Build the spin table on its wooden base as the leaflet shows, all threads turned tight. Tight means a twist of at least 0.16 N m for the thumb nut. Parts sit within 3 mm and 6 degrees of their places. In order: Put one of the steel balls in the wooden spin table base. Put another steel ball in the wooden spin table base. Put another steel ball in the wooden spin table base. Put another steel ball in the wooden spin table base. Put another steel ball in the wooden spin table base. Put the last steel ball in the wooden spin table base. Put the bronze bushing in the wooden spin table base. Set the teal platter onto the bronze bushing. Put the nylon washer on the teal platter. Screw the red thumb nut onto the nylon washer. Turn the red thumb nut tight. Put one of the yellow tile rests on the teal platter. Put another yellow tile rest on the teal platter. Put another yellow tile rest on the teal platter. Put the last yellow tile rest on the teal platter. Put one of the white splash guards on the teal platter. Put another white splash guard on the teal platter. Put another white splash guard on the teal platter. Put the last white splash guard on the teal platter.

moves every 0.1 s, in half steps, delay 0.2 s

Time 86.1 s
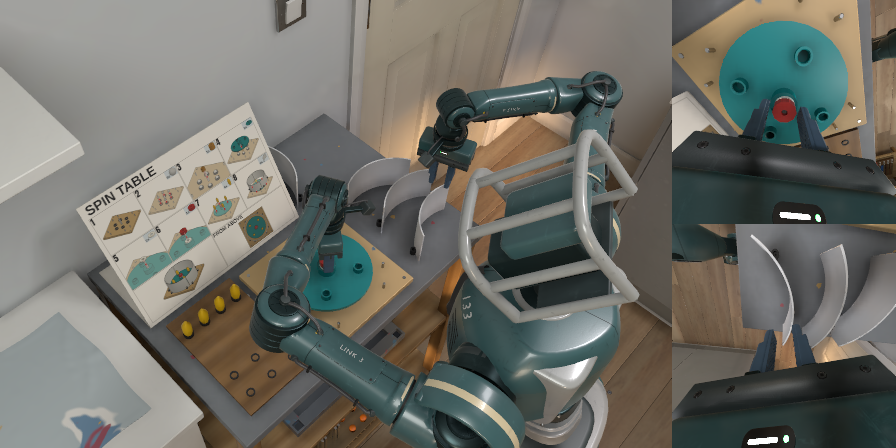C553 R560787493500600500410500543024e633738508 L499805452501600500523500403040e481738380

hold
L500500500500500500461
hold
hold
hold
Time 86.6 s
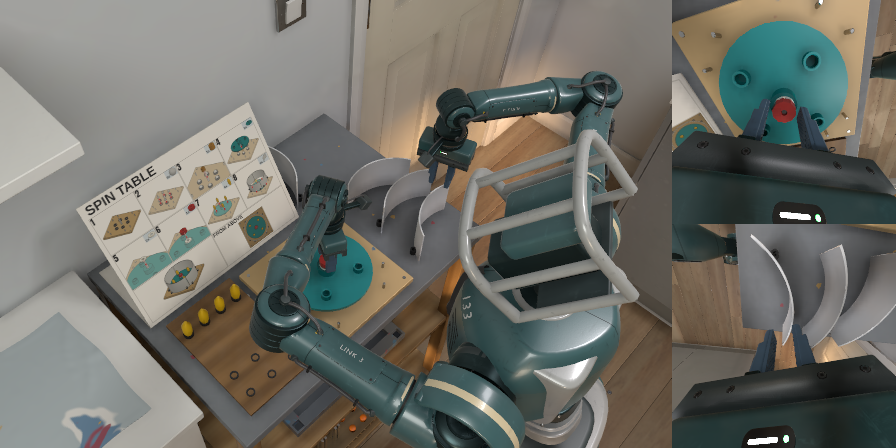C553 R560787493500600500410500543024e633738508 L499805452501600500532500405039e481738380

L498500501
hold
L498500501500524500500
L500500500500570500500e500500500
L500500500502600499500
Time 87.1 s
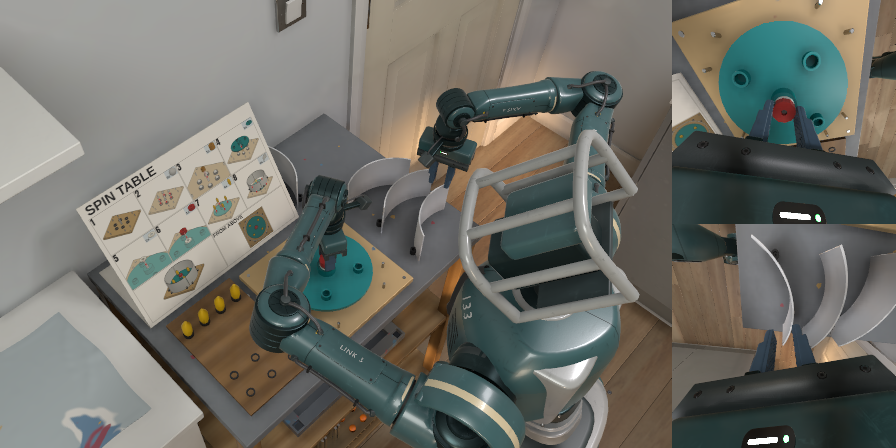C553 R560787493500600500410500543024e633738508 L499805452501600500532500405030e481738380

L500500500500608500500
L500500500500610500500e499504498
L498500501502610499500
L498500501500608500500
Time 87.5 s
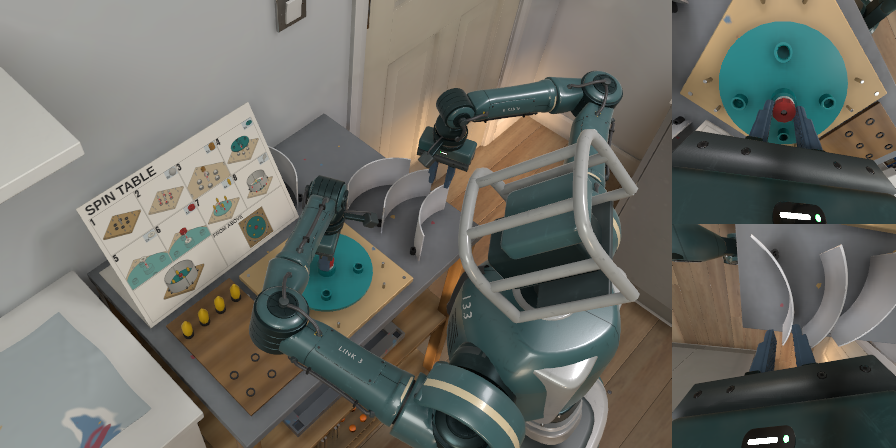C553 R560787493500600500410500543024e633738509 L499805452501600500468500405030e480739380

L498500501500610500500e499506498
L500500500500610500500
L500500500500610500500
L500500500500610500500e499502498
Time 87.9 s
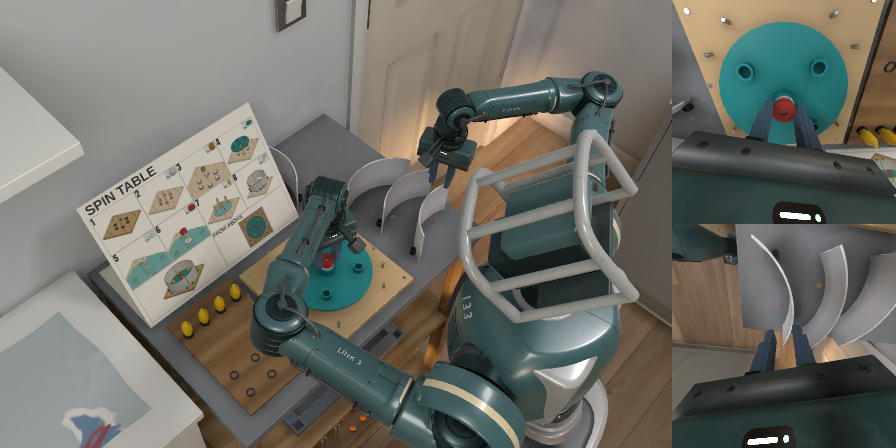C553 R560787493500600500410500543024e633738508 L499805451500600500408500461030e480740379

L500500500500610500500
L500500500499610498500
L500500500499610498500e499504498
L500500500500610500500
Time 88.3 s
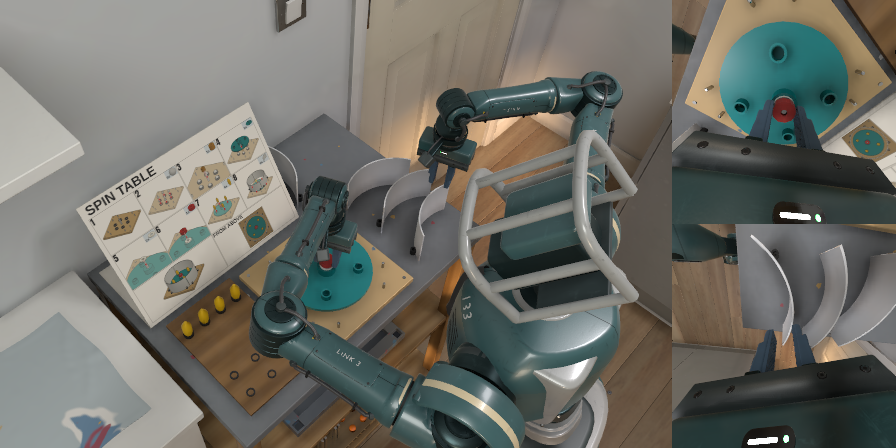C553 R560787493500600500410500543024e633738508 L499805451500600500409500542030e480742379

L500500500500610500500
L500500500500610500500e499504498
L500500500500608500500
L500500500500610500500
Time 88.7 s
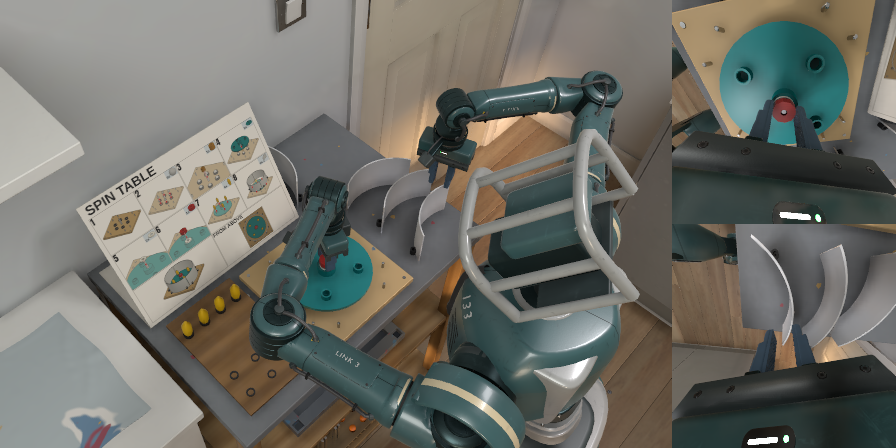C553 R560787493500600500410500543024e633738509 L499805452500600501471499596030e479743379

L500500500500610500500e500502500
L500500500500610500500
L500500500500610500500
L500500500500608500500e500500500
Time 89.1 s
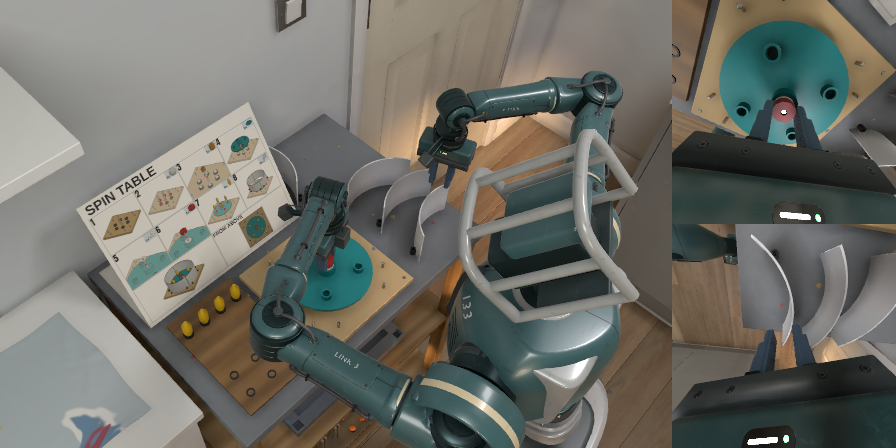C553 R560787493500600500410500543024e633738508 L499805452501600501552499586030e479744379

L500500500500608500500
L500500500500584500500
L500500500500540500500
hold
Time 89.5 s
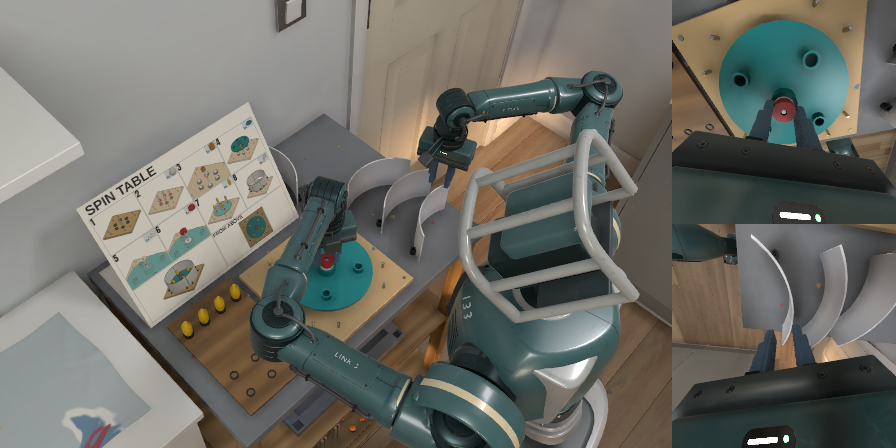C553 R560787493500600500410500543024e633738508 L499805452501600501598499519030e479745379

hold
L500500500500500500510
hold
hold
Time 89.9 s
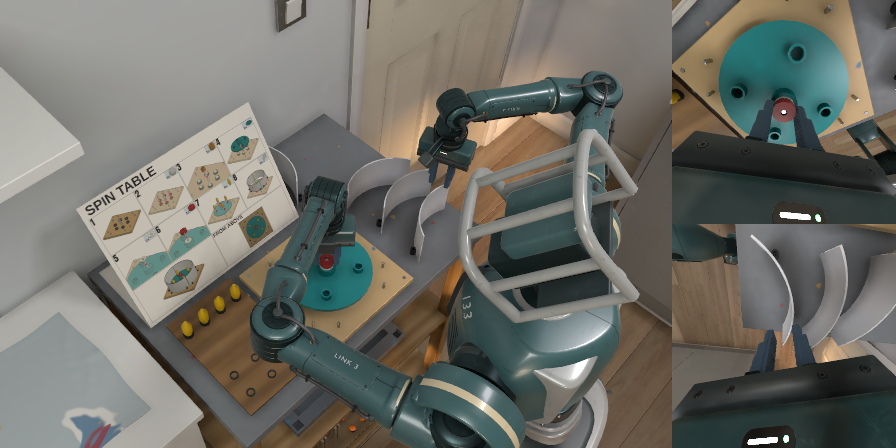C553 R560787493500600500410500543024e633738508 L499805452501600501600499501030e479745379

hold
L500500500500492500500
L500500500500454500500
L500500500500412500500e501490502
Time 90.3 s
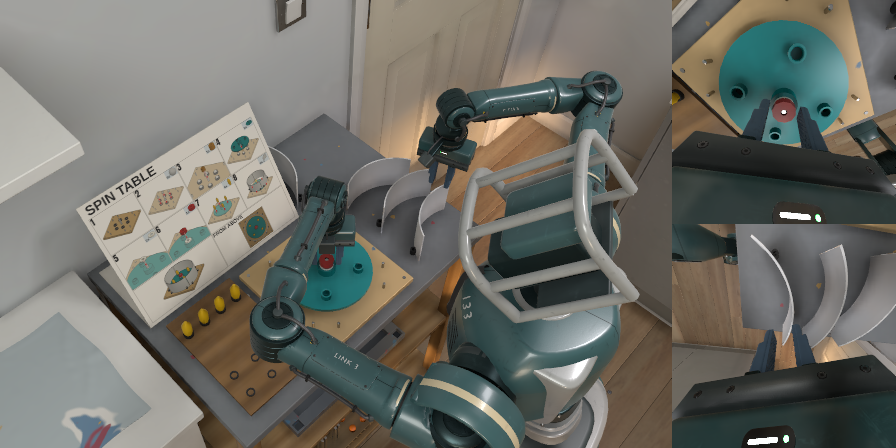C553 R560787493500600500410500543024e633738509 L499805452501600501600499501040e479745379

L499500498500394500500
L500500500500392500500
L500500500500390500500
L500500500498390501500e502496503
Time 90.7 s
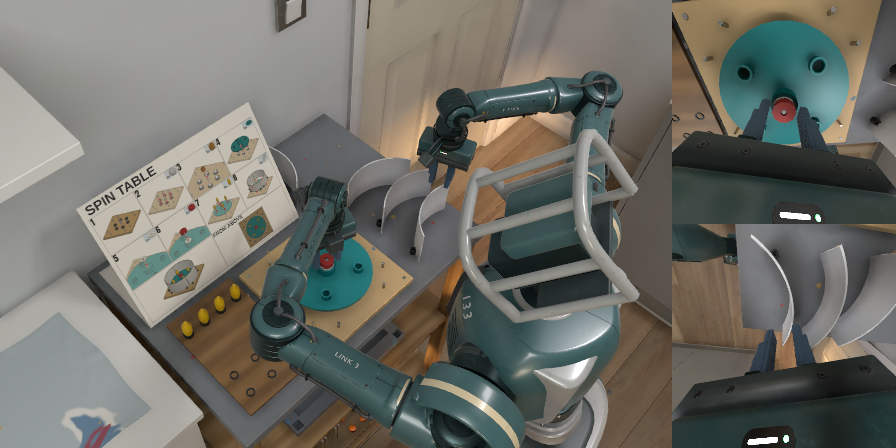C553 R560787493500600500410500543024e633738508 L499805452501600501584499554040e479744379

L500500500500390500500
L500500500500392500500e501494502
L500500500500390500500
L500500500500390500500e502490503
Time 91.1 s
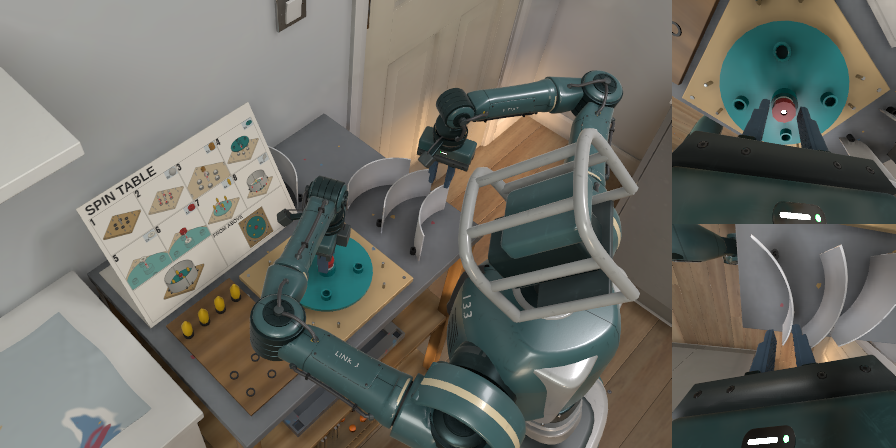C553 R560787493500600500410500543024e633738509 L499805452500600501517499599040e479744379

L502500499500390500500
L500500500500390500500
L500500500500390500500
L500500500500392500500e501496502
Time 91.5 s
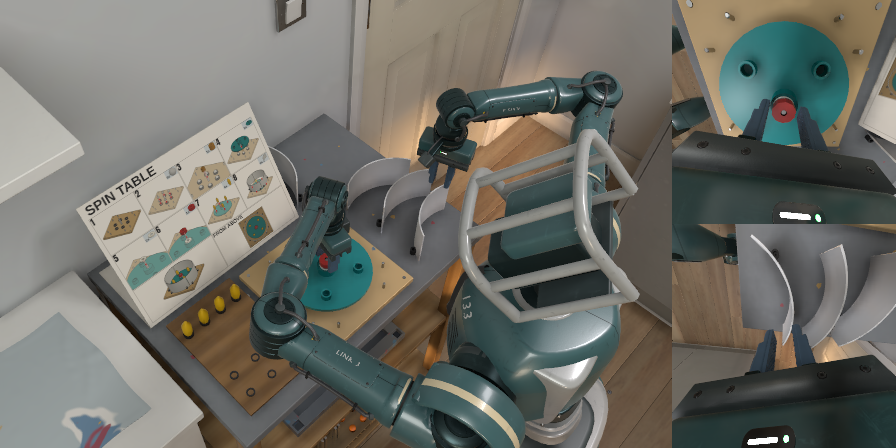C553 R560787493500600500410500543024e633738508 L499806452500600500438500578040e480742379

L500500500500392500500
L500500500500390500500e502492503
L500500500500390500500
L500500500500390500500e502492503
